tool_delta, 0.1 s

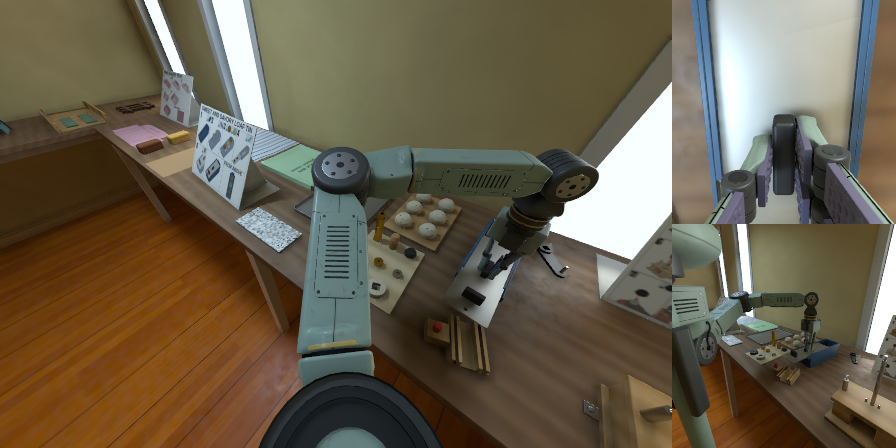R 368 439 326, -1 100 -1, 73 0 -68, 14. Base. Camera 533, 0 68 73, 100 0 0

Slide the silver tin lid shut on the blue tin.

R540500500500501500487 B500500500
